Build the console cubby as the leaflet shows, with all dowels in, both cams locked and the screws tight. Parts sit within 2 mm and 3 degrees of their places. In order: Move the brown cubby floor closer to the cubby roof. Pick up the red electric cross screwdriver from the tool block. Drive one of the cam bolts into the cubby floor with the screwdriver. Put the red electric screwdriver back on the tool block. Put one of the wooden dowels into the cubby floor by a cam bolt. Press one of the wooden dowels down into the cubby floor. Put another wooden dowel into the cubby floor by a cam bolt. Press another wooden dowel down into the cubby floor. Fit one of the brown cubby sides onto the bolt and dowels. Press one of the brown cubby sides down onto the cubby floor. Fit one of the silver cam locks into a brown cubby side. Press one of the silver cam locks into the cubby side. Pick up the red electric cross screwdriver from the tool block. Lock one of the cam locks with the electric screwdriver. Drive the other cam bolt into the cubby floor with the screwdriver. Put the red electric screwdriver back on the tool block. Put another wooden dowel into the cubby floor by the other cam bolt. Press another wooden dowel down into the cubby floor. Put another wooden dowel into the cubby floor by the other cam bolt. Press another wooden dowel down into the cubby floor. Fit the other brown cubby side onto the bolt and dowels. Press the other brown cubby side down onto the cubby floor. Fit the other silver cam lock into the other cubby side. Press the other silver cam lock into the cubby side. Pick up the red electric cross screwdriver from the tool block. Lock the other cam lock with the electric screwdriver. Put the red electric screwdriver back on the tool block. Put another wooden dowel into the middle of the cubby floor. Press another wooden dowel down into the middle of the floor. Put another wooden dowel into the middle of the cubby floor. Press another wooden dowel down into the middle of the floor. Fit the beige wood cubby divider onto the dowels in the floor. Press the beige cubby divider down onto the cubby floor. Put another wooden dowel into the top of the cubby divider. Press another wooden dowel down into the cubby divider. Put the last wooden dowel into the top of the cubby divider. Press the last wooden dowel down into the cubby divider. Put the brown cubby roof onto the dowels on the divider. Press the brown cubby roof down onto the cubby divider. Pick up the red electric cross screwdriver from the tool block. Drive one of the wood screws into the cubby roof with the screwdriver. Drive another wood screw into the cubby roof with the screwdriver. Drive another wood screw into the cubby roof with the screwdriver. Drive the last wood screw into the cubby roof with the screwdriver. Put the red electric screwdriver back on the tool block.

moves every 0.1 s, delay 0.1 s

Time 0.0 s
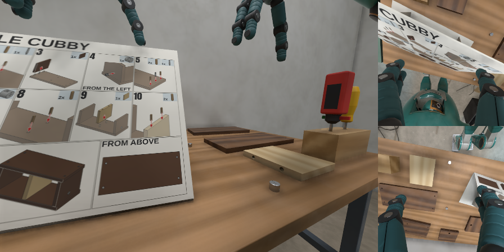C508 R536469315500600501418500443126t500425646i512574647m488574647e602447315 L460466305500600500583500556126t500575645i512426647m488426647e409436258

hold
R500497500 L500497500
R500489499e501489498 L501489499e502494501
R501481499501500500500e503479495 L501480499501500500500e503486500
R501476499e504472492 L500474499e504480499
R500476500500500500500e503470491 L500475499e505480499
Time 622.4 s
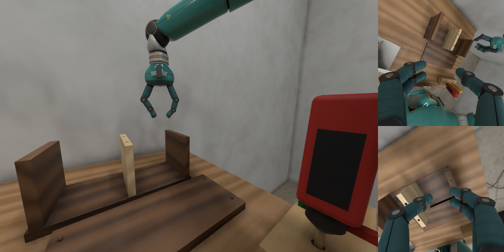C508 R477503354500600500598500518030t500476645i512523646m488524646e543428324 L434455270524588541548453574054t500536645i512465647m488465647e381433190

R503502499500501500500 L497493495
hold
R499499500 L500499500
hold
hold
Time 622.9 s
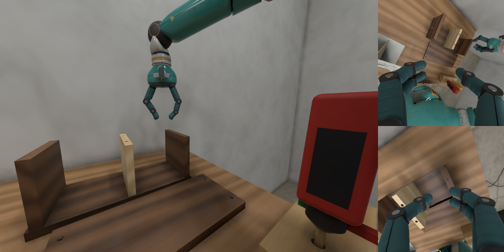C508 R478504353500600500599500515030t500476645i512523646m488524646e545429325 L432450267524588540548453574054t500536645i512465647m488465647e381433187

B500502500
B500505500
B500509500
B500513500
B500517499
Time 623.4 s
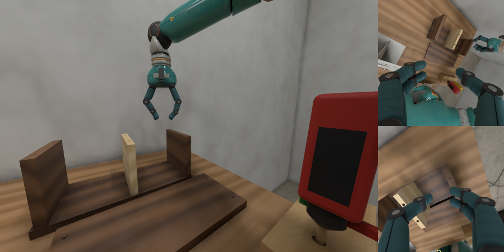C508 R478504353500600500599500515030t500476645i512523646m488524646e544429325 L432450267524588540548453574054t500536645i512465647m488465647e381433187

B500520499
B500523499
B500526500
B500528500
B500530499
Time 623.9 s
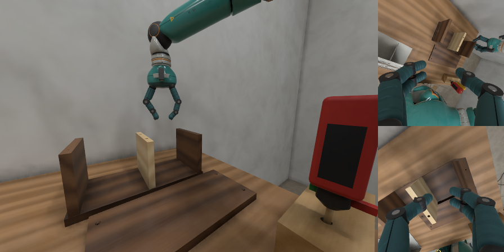C508 R478504353500600500599500515030t500476645i512523646m488524646e544429325 L432450267524588540548453574054t500536645i512465647m488465647e381433187

B501533499
B501535499
B500536499
B500537499
B500538499
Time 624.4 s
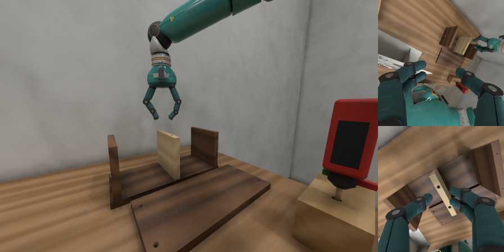C508 R478504353500600500599500515030t500476645i512523646m488524646e545429325 L432450267525588540548453574054t500536645i512465647m488465647e381433187

B500538499
B500538499
B500537499
B500537499
B501536499
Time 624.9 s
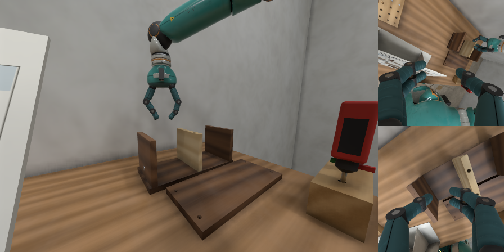C508 R478504353500600500599500515030t500476645i512523646m488524646e545429325 L432450267525588540548453574054t500536645i512465647m488465647e381433187

B501534499
B500532499
B500530499
B500527499
B500524500
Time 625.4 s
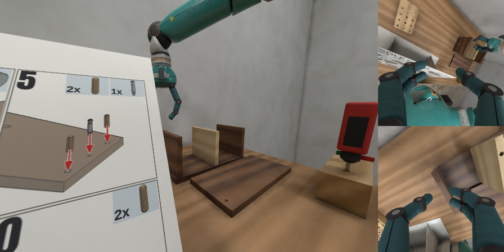C508 R478504353500600500599500515030t500476645i512523646m488524646e545429325 L432450267525588540548453574054t500536645i512465647m488465647e381433187

B500522500
B500519500
B500515499
B500511499
B500508500
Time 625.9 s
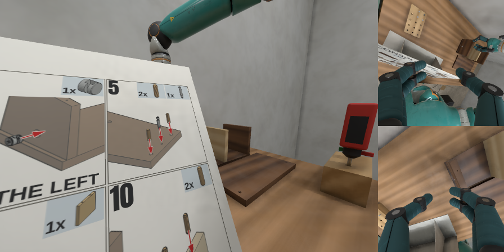C508 R478504353501600500599499515030t500476645i512523646m488524646e545429325 L432450267525588540548453574054t500536645i512465647m488465647e381433188

hold
hold
hold
Ri500501500
Rt500492503i500507502m500507502
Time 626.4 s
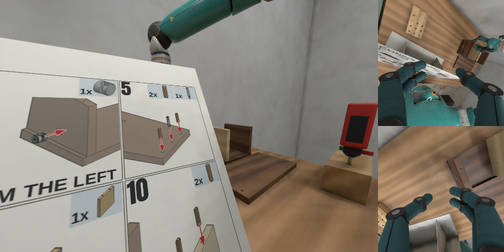C508 R478504353500600500599500515030t500476645i512523646m488524646e545429325 L432450267525588540548453574054t500536645i512465647m488465647e381433187

Rt500476505i500524504m500523504
Rt500462503i500535503m500537503
Rt500460498i500541498m500537499
Rt500473496i500529496m500529496
Rt500486496
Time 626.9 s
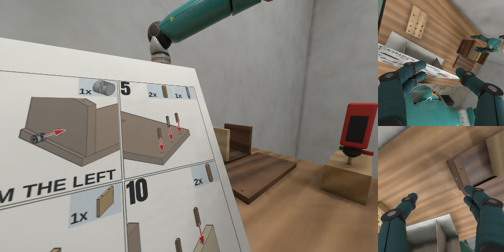C508 R478504353500600500599500515102t500439650i512558650m488558651e545429325 L432450267525588540548453574054t500536645i512465647m488465647e381433187

hold
hold
R494500495500502500500t500503499i500497499m500496499
R487499488500504500500t500512500i500488500m500488500
R475498478500504500500t500512500
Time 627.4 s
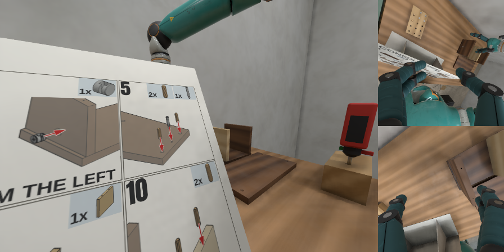C508 R477504352500600500599500514126t500427646i512572647m488572647e544429325 L432450267524588540548453574054t500536645i512465647m488465647e381433187

R465498469500504500500t500510500i500489500m500490500
R458500463t500507499i500489499m500490499e463493488
R455500459t500505499i500489499m500490499e459495486
R453501458t500505500i500489500m500489500e458499485
R453504458t500506500i500487496m500488497e456503483
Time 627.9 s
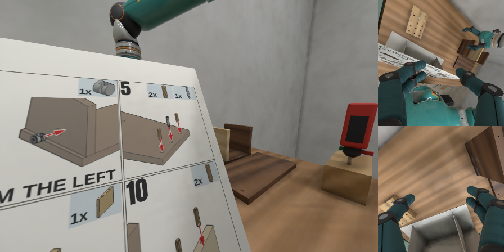C508 R458504335501600500600499509094t500443645i512553646m488554647e528426320 L432450267524588540548453574054t500536645i512465647m488465647e381433187

R453506458t500508500i500487492m500488493
R454508458t500509500i500486485m500487487
R455510459t500509497i500488488m500488487
R455515459t500509494i500490493m500489491
R456519460500500501500t500509491i500490498m500490497
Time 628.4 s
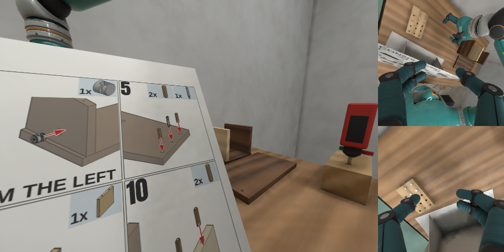C508 R432507312501600500600499509061t500454645i512532633m488533634e503430309 L432450267524588540548453574054t500536645i512465647m488465647e381433187

R457523461t500513487i500488499m500490499e460523468
R460529463t500511490i500495500m500489500
R463534465t500508494i500495500m500495500
R471536473t500505498i500496500m500496500
R480534482t500505500
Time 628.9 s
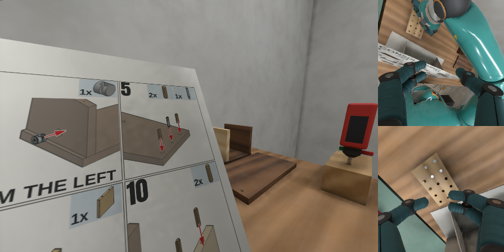C508 R409521291501600500600499509031t500471630i512520631m488519631e481446292 L432450267524588540548453574054t500536645i512465647m488465647e381433187

R490528491500500502500t500507500i500498500m500498500
R497520497t500507500
R500510501t500506500
Rt500501499i500499499m500499499
Rt500503498i500497498m500496498
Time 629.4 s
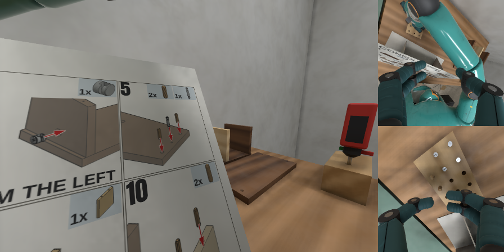C508 R404534286500600500600500509019t500480630i512516631m488517631e476457287 L432450267524588540548453574054t500536645i512465647m488465647e381433187

Rt500501500i500499500m500499500
Rt500504499i500498499m500498499
Rt500500501i500502501m500502501
Rt500500501
R500499500
hold
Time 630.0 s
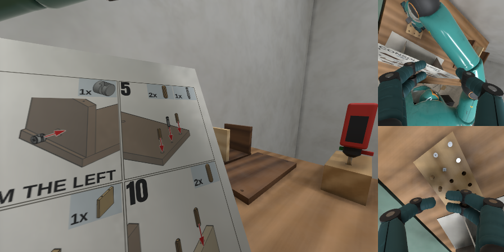C508 R404534287500600500600500509016t500483629i512516630m488516630e476457287 L432450267525588540548453574054t500536645i512465647m488465647e381433187

hold
hold
R500504499
R499509498500500499500
R499513498
R499516498
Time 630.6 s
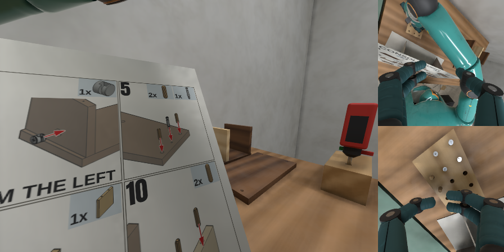C508 R404537286500600500600500509016t500482630i512516630m488516631e476459286 L432450267524588540548453574054t500536645i512465647m488465647e381433187

R500516499
R500514499
R500510500
R500506500
hold
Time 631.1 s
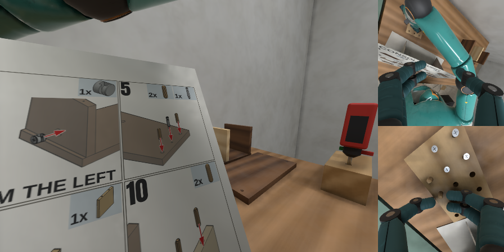C508 R404544286501600500600499509016t500482630i512516630m488516631e475464285 L432450267524588540548453574054t500536645i512465647m488465647e381433187

R500501500
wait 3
R500500501
hold
hold
Rt500505500i500496500m500496500
Ri500495500m500495500
Rt500505500i500495500m500495500
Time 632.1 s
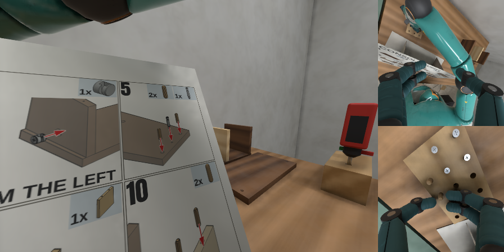C508 R404544286500600500600500509012t500485630i512515630m488515631e475465285 L432450267525588540548453574054t500536645i512465647m488465647e381433187

Rt500499500i500499500m500499500
Rt500501498i500499499m500498499
Rt500502500i500498500m500498500
Rt500501500i500499500m500499500
Rt500502499i500497499m500498499
Rt500501500i500499500m500499500
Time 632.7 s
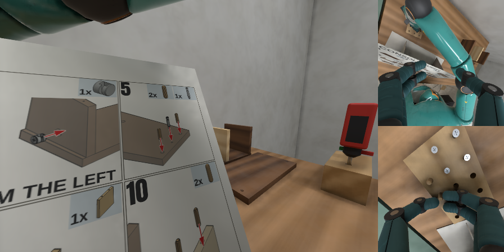C508 R404544286500600500600500509005t500488629i512511630m488510630e475465285 L432450267525588540548453574054t500536645i512465647m488465647e381433187

Rt500502499i500499499m500498499
Rt500500501i500500501m500500501
R500496500t500502499i500498499m500498499
R500492500t500503498i500497499m500498499
R500488500
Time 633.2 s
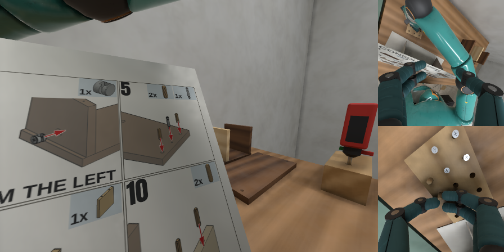C508 R404543286500600500600500508002t500490629i512509630m488509630e475464285 L432450267525588540548453574054t500536645i512465647m488465647e381433187

R500486500t500501500i500498500m500499500
R500485500i500499500
R500486500m500500501
R500491500
hold
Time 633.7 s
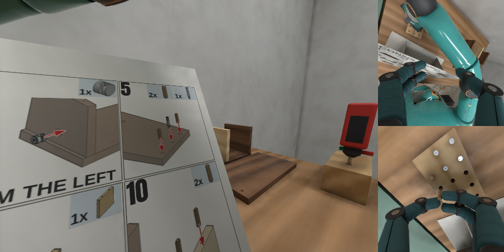C508 R404536286500600500600500509001t500490629i512509630m488507630e475459286 L432450267525588540548453574054t500536645i512465647m488465647e381433187

hold
hold
R501493501t500500501m500501500
R504484503
R514473510
R525467517e522458524
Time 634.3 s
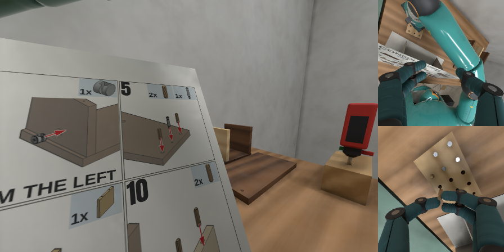C508 R404532286500600500600500509001t500490629i512509630m488508630e477456287 L432450267525588540548453574054t500536645i512465647m488465647e381433187

R536467525500501500500
R545472529
R549477532
R550481533
R551485533
